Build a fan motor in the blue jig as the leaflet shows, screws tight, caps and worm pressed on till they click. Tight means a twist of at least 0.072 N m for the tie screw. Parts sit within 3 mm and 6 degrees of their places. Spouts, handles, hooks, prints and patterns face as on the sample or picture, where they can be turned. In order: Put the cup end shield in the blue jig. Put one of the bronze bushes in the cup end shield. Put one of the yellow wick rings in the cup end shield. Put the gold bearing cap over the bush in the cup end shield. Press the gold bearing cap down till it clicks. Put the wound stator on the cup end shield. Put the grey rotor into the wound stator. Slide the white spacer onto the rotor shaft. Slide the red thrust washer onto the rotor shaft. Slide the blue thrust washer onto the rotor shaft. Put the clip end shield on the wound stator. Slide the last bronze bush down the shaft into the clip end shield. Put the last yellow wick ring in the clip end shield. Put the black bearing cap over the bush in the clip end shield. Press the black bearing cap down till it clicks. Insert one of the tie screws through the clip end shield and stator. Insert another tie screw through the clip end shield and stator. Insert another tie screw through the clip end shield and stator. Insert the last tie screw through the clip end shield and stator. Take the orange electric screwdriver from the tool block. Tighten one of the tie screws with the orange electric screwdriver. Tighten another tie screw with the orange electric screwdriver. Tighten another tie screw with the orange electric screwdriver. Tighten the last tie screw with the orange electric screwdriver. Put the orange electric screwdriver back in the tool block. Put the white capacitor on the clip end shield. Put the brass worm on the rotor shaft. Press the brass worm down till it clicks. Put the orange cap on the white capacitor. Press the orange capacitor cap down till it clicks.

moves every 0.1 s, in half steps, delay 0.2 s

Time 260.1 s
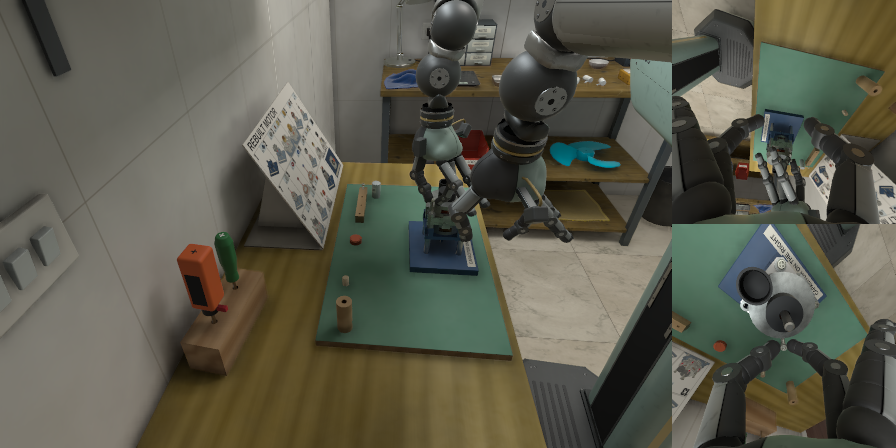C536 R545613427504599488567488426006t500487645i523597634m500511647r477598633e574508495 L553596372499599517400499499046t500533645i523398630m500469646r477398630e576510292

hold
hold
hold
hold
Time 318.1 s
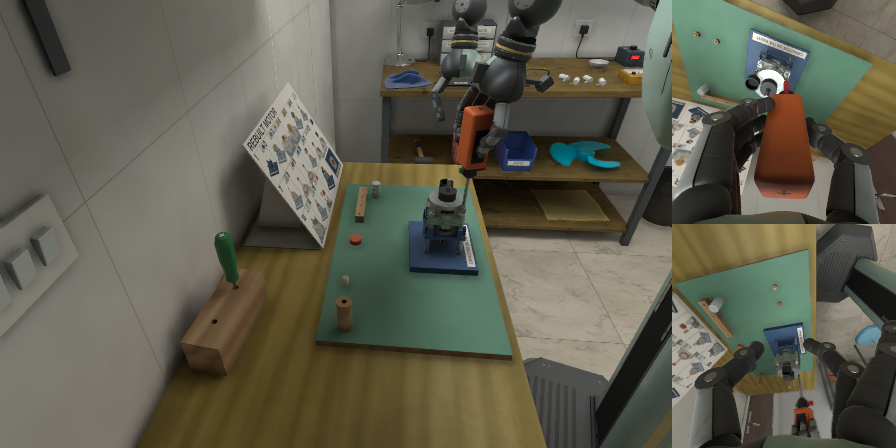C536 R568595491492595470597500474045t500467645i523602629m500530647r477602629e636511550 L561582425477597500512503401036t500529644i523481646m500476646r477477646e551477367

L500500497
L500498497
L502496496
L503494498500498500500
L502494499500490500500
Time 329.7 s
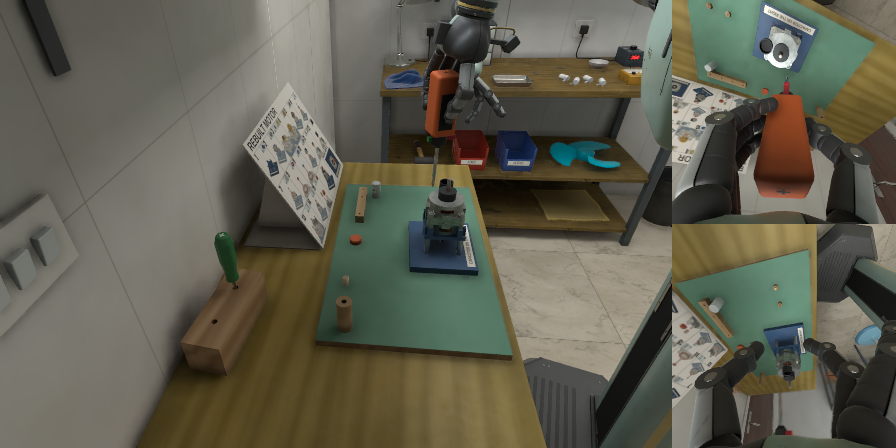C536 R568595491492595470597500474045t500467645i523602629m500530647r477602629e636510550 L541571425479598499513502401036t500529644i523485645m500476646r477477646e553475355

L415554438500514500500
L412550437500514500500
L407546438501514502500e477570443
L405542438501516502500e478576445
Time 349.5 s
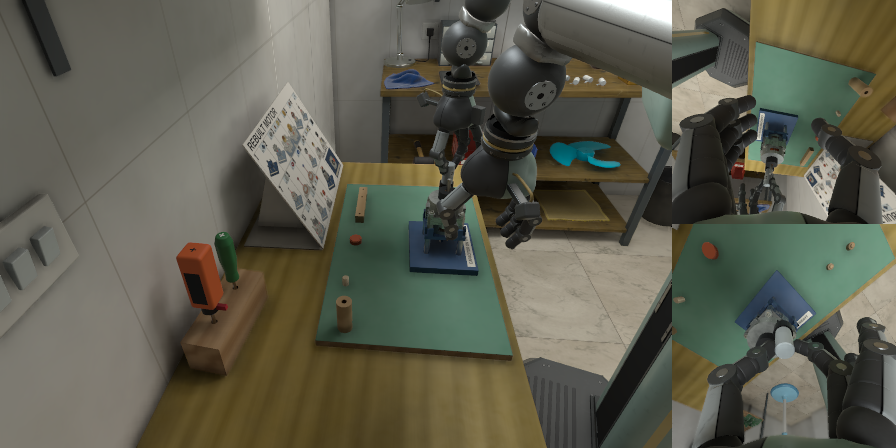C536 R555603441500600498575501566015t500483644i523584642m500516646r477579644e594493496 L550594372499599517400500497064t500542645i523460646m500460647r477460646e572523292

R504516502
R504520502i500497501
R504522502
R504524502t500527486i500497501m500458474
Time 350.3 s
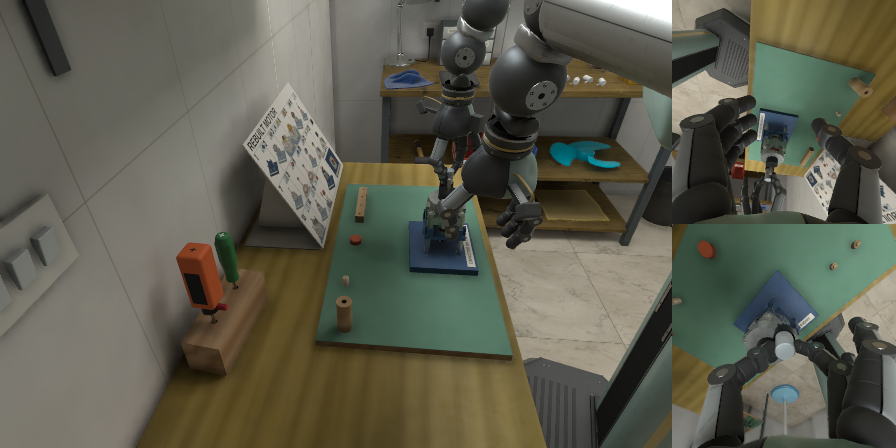C536 R555607441500600498575502566015t500484643i523578645m500517646r477578645e592495496 L550594372499599517400500497064t500542645i523460646m500460647r477460646e572522292

R504502502
R504496502
hold
R506496501
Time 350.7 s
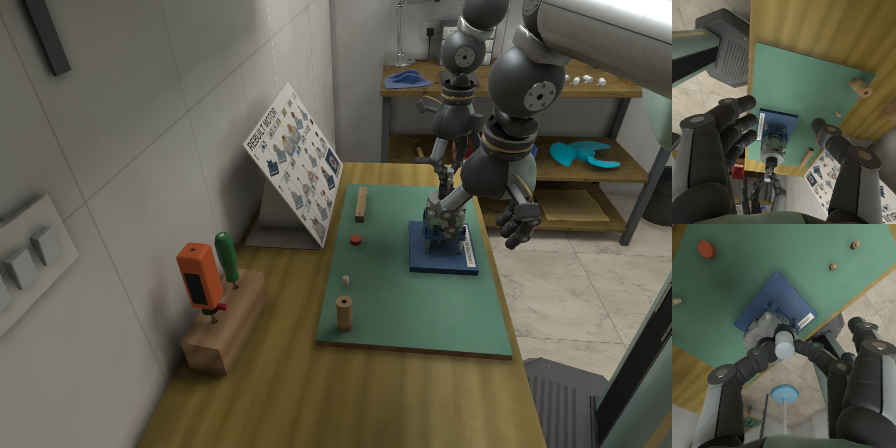C536 R555606441500600498575501566015t500483644i523578645m500516646r477578645e593495496 L550594372499599517400500497064t500542645i523460646m500460647r477460646e572523292

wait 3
Rt500515494m500476490
Rt500501500m500499500
Rt500499500m500501500
hold
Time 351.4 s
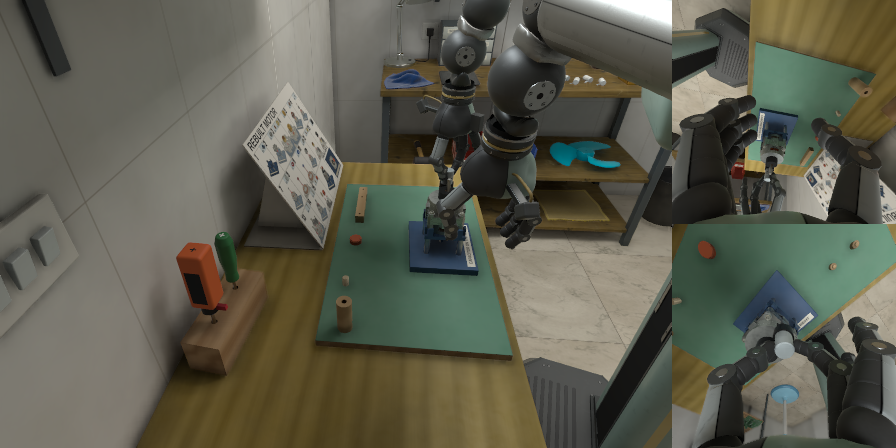C536 R555606441500600498575501566016t500483644i523578645m500517646r477578645e593495496 L550594372499599517400500497064t500542645i523460646m500460647r477460646e572523292

Rt500500499m500500499
Rt500500499m500500499
Rt500498499m500502499
Rm500503500
Rt500498499m500502500
Rt500499500i500505498r500505498
R501496502t500499501i500513493m500501501r500513493
R501490502t500498501i500514492r500514492
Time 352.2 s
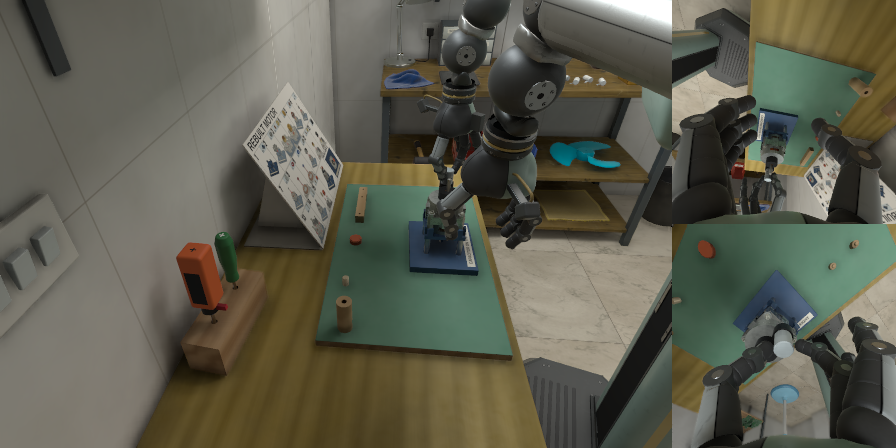C536 R555606441500600498575501566024t500478643i523578645m500521646r477578645e593494496 L550594372499599517400500497064t500542645i523460646m500460647r477460646e572523292

R503480500t500498501i500513492m500501500r500516490
R504470502i500512491m500501500r500513491
R502470503i500510493r500510492
R504478502i500508494
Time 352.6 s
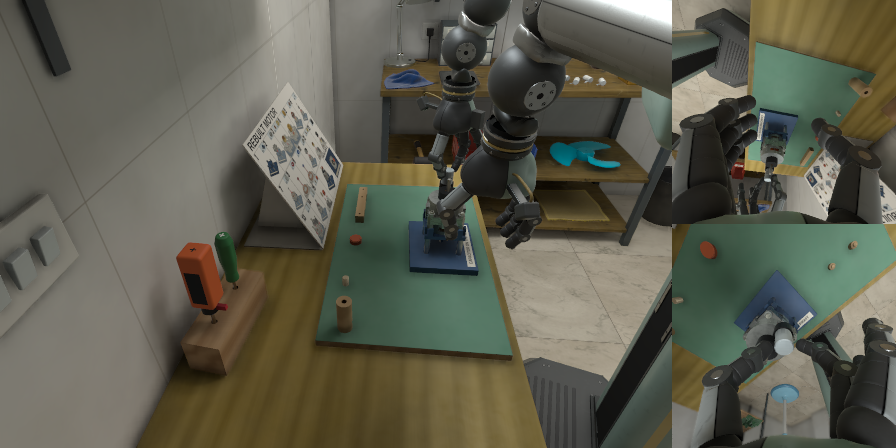C536 R555603441500600498575501566027t500477644i523593637m500522646r477595636e594492496 L550594372499599517400500497064t500542645i523460646m500460647r477460646e572523292

R503488500r500504497
hold
hold
R503498500
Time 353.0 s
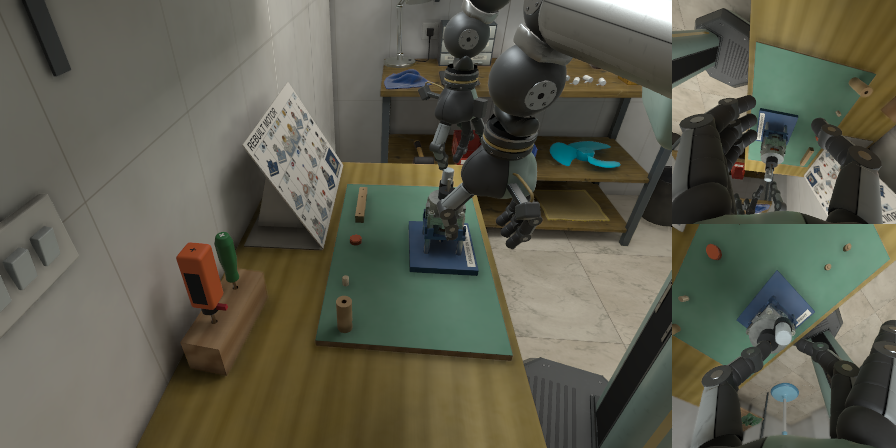C536 R555599442500600498575501566028t500476644i523602629m500522646r477600631e595491497 L550594372499599517400500497064t500542645i523460646m500460647r477460646e572523292

hold
hold
Lt500502501i500496501m500498500r500496501
Lt500510503i500483501m500490502r500483501
Lt500522503i500459496m500478502r500459496
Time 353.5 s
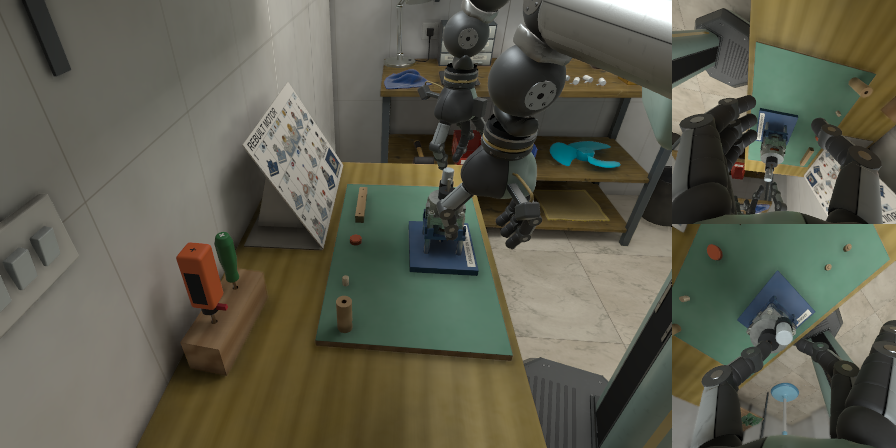C536 R555599441500600498575501566028t500476644i523602629m500522646r477603629e595491497 L550594372499599517400500497064t500542645i523460646m500460647r477460646e572523292

Lt500526501i500449488m500471500r500449488
Lt500523499i500460486m500475498r500459486
hold
Lt500509498i500488491r500490492
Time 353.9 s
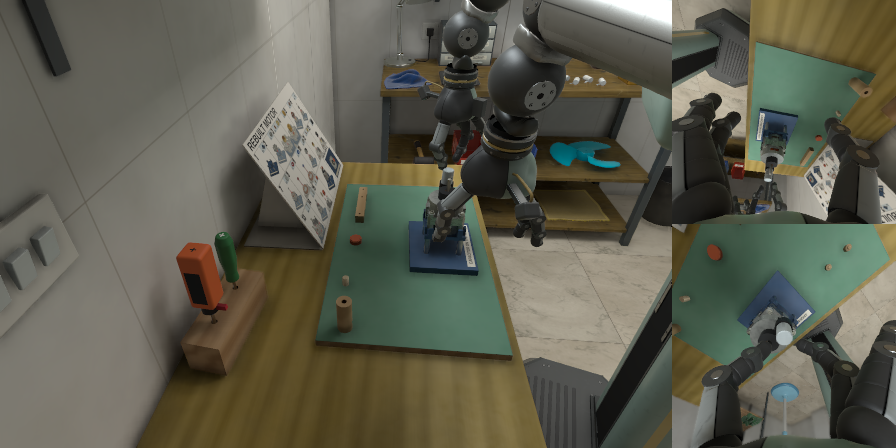C536 R555599441500600498575501566028t500476644i523602629m500522646r477603629e595491497 L550594372499599517400500497117t500566647i523409639m500432648r477410639e572523292

Lt500505498
Li500490492r500496497
R505494507500502500500t500496500m500504500 L501498502t500498499i500495496m500503500r500494495
R508486519500506500500t500492500m500508500 L500496503t500495500m500507500
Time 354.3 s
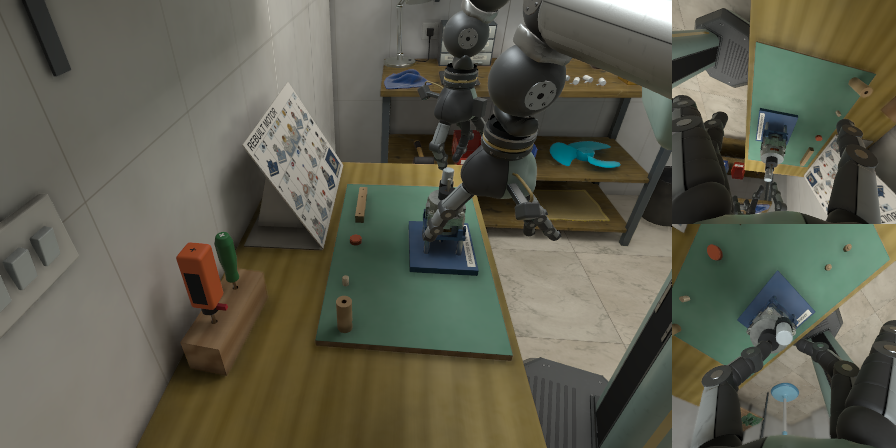C536 R555599441500600498575501566028t500476644i523602629m500522646r477603629e595491497 L550594372499599517400500497126t500574645i523400631m500426647r477403634e572523292

R514480541497518500500t500492500m500508500 L494496509t500491500m500510500
R522478570495534496500 L486502515500498500500t500490499m500510499e483486517
R527482591494548495500 L478508521497496500500t500490499m500510499e472482522
R529486597491556494500 L471516525497496500500t500492499m500510499e468476527
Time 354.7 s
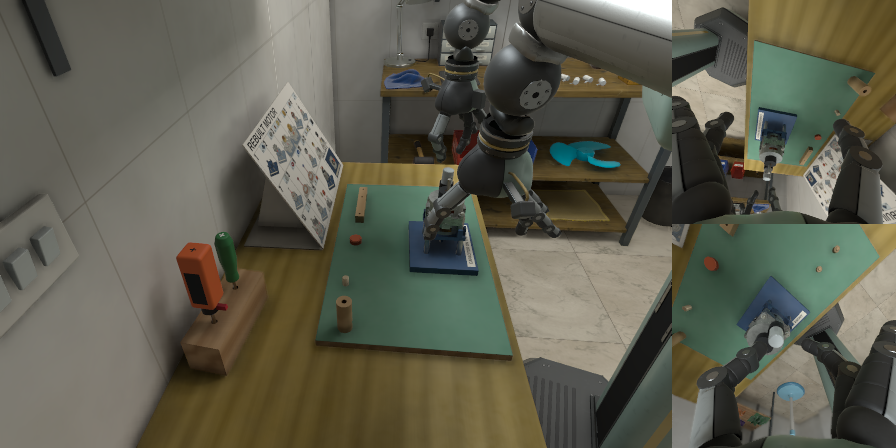C536 R557595450501600496584502554043t500469645i523602629m500530647r477603629e600489506 L547594373499599517400500496112t500566645i523399630m500436647r477398629e570520294

R530490594489562495500e560510592 L465522527498494501500t500494500m500511500e465470534
R529492590489564495500 L461524528498492501500t500494500m500511500
R529494587490560497500 L459528529497492500500t500494500m500512500
R528498585492552499500 L459530529496492501500t500492500m500512500e454486549
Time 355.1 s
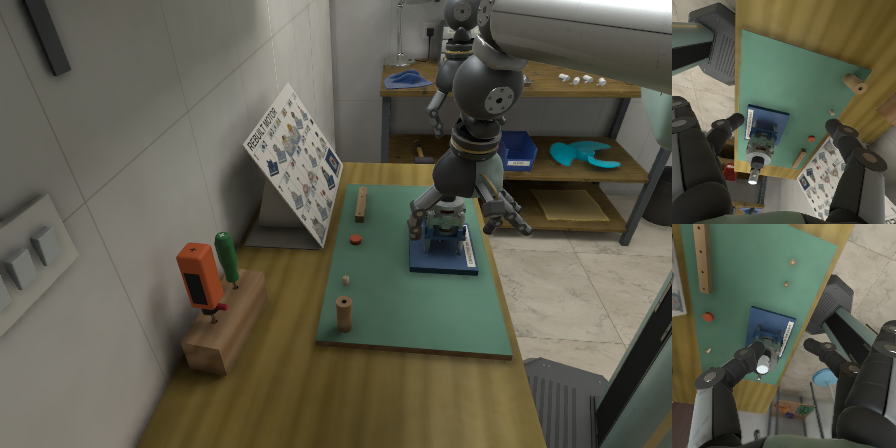C536 R563593471501599488599501511045t500468645i523602629m500531647r477603629e613491527 L539599379499599515400500492091t500558645i523399630m500449646r477397629e562514301

R525502578494544499500 L458530530496490501500t500492500m500512500e455494551
R521506561496530501500 L460530530496490501500t500491500m500512500e458496552
R514508541497516500500 L459530529496490501500t500491500m500512500
R507508524500508500500 L459532529496488501500t500491500m500512500e459508553
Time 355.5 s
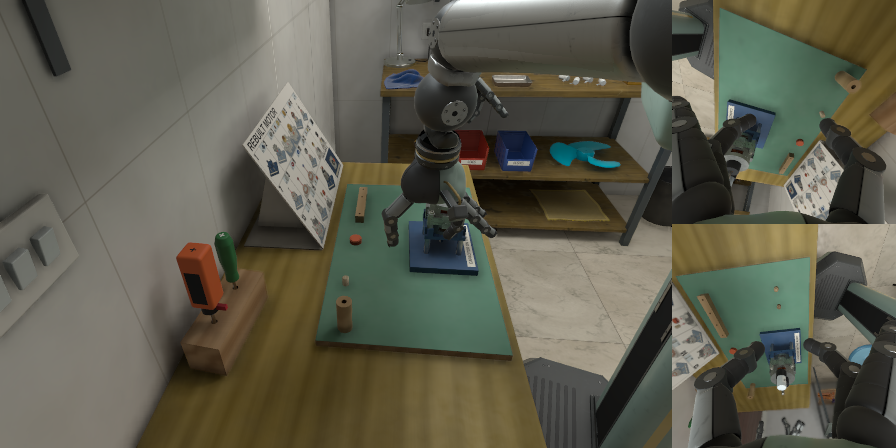C536 R567594487496599483598500478045t500468645i523602629m500531647r477603629e628496541 L530606386499599511401500485069t500550645i523399630m500463646r477397629e553512312

R505506511500504500500 L459534529496488501500t500491500m500512500e461518552
L461536528494490499500t500491500m500511500
R503500500 L461534528496490501500t500490500m500505500
L461534528496488501500t500489500m500504500
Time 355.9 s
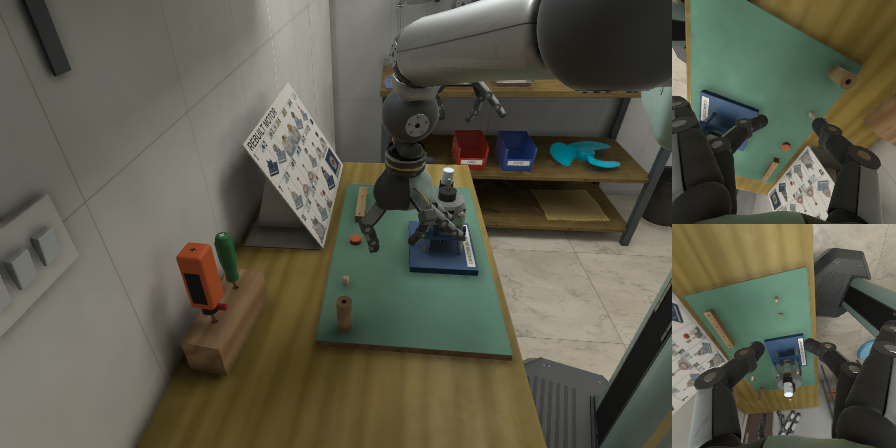C536 R568595491496598483597499474045t500468645i523602629m500531647r477603629e630498543 L520614392499600507403500476046t500540645i523399630m500477647r477397629e544514323

L462534527496490501500t500488500
L462536527496490501500t500488500
L462538527497490500500t500497499m500505499
L465538527497492500500t500488496i500501501m500519493r500502502
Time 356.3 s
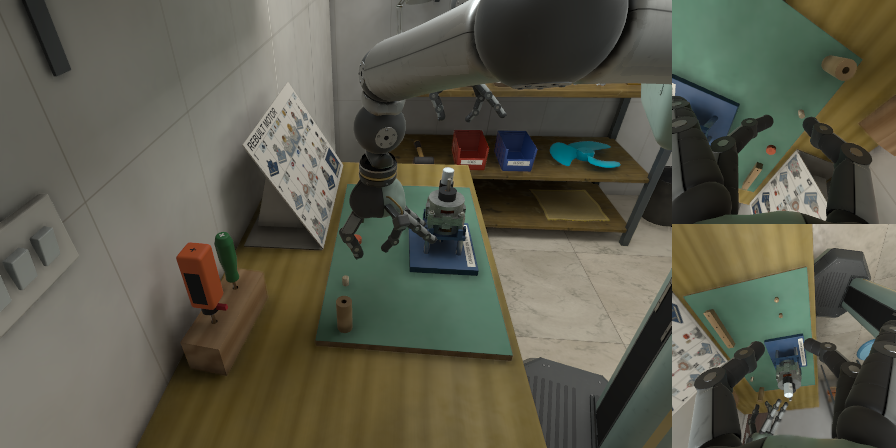C536 R568595491496598483597499474045t500468645i523602629m500531647r477603629e630497543 L511622398499600503405500468030t500528645i523399630m500480646r477397629e538517335

L469536522497494500500t500497500i500499499m500499500r500500499
L474532518497494500500t500496501
L477530516498494501500i500498498e489514547
L485526513498496501500r500496496e492514540
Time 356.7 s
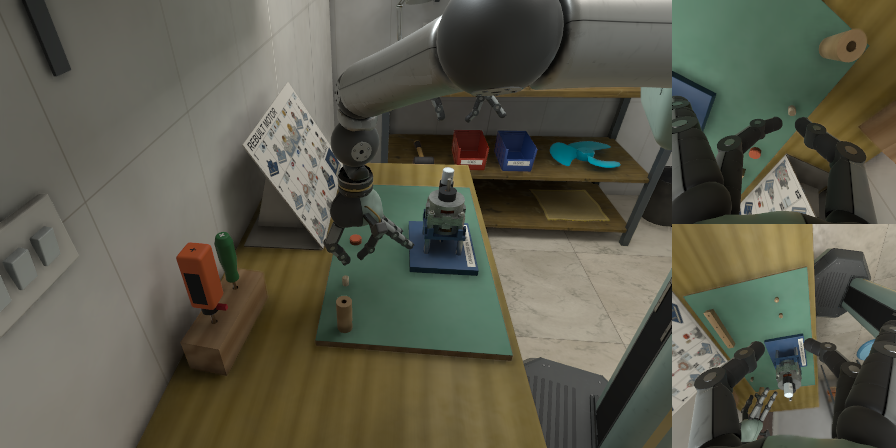C536 R568595491496598483597499474045t500468645i523602629m500531647r477603629e630497543 L503631403500600500407500463019t500522644i523399631m500485645r477400631e535522346

L489522508t500499500r500496496
L492520506500498500500i500497497r500496496
L495518503
L498514501
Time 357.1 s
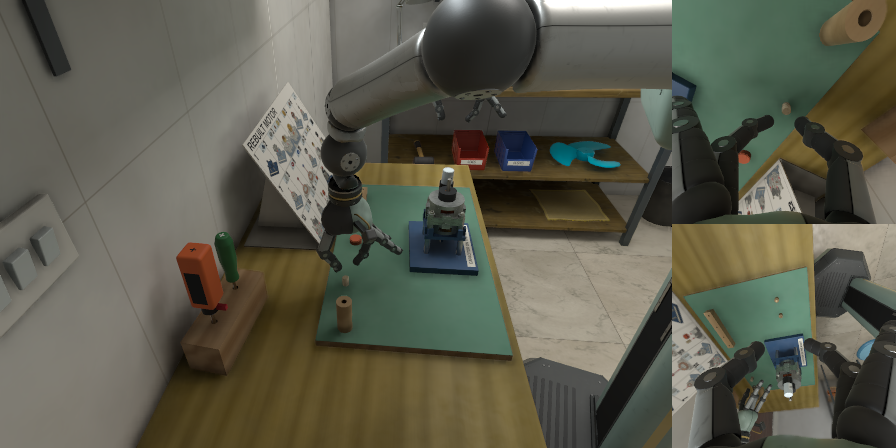C536 R568595491496598483597500474045t500468645i523602629m500531647r477603629e630497543 L500637405501600500408500461023t500521645i523400631m500480646r477401632e533525352

L502510499
L503506500r500496496
L503502500
hold
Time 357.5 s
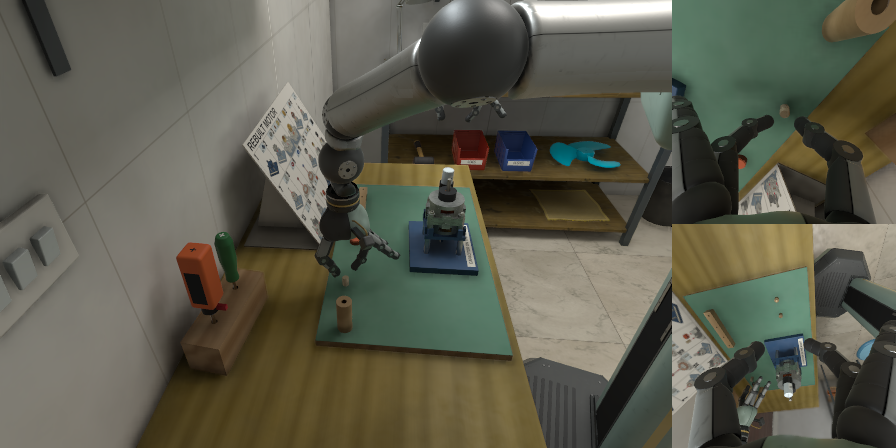C536 R568595491496598483597499474045t500468645i523602629m500531647r477603629e630497543 L500639406501600500408500461023t500521645i523399631m500480646r477401633e533527353

Lr500496496
hold
hold
Lr500496496
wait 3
Lr500496496
R502500496 L500500497
hold
R502498499 L502498499
Lr500496496
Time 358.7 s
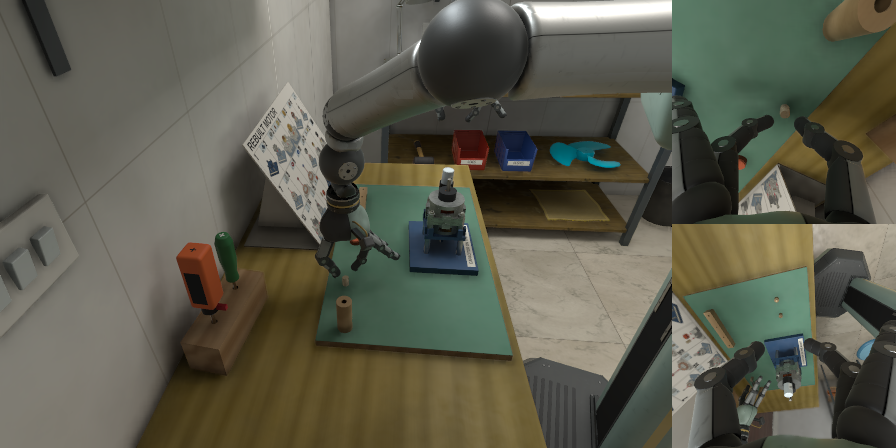C536 R568595491496598483597499474045t500468645i523602629m500531647r477603629e630498543 L500640405500600500408500461023t500521645i523399631m500480646r477402633e533527353

hold
L503500500
L503508500
L503516500r500496496
L503522500
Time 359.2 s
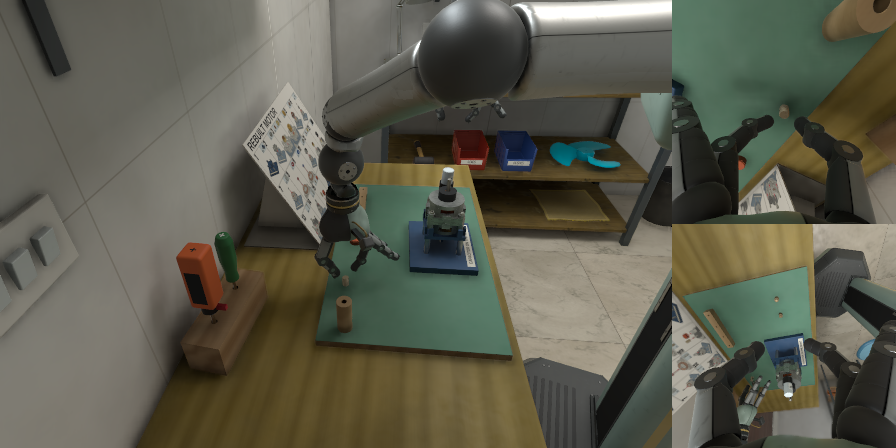C536 R568595491496598483597499475045t500468645i523602629m500531647r477603629e630497543 L500640406500600500408500461023t500521645i523399631m500480646r477403634e533528353

L503524500
L503518500
L502510499r500496497
L502504499
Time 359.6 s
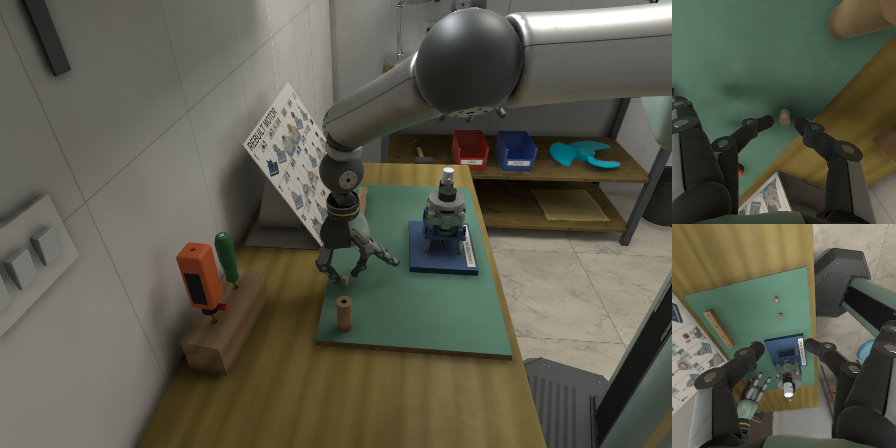C536 R568595491496598483597499474045t500468645i523602629m500531647r477603629e630497543 L500645406501600499408500461023t500521645i523399631m500480646r477403634e533531355

hold
Lr500496496
hold
Lr500496497
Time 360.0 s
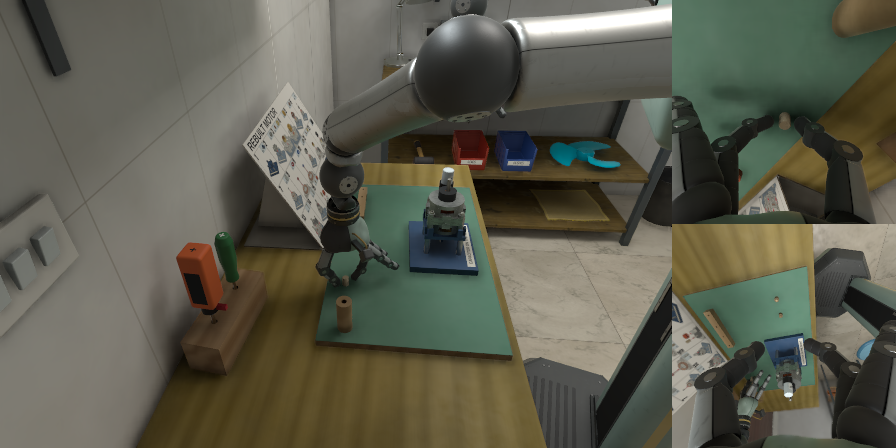C536 R568595491496598483597499474045t500468645i523602629m500531647r477603629e630497543 L500646406500600500408500461023t500521645i523399631m500480646r477401632e533531355

hold
hold
Lt500496500i500498498m500503500r500499499
Lt500495500m500504500
Lt500495500m500504500
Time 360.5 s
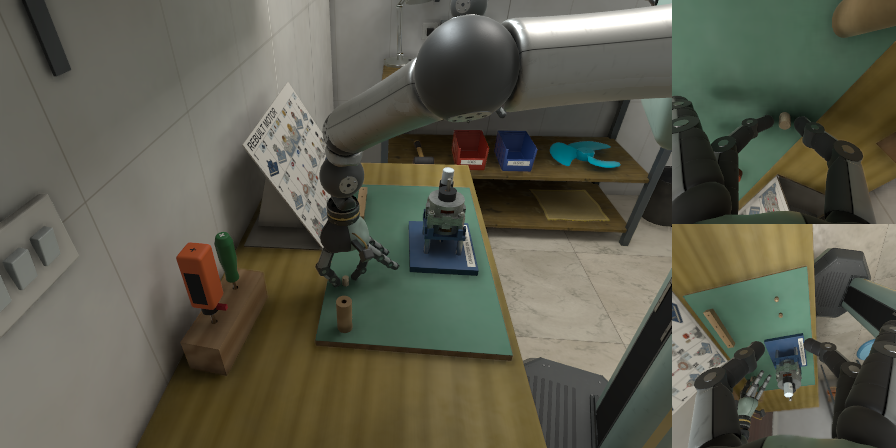C536 R568595491496598483597499474045t500468645i523602629m500531647r477603629e630497543 L500646406500600500408500461022t500521645i523400631m500481646r477397629e533531355

Lt500495500m500504500
Lt500495500m500504500
Lt500495500m500504500
Lt500495500m500504500
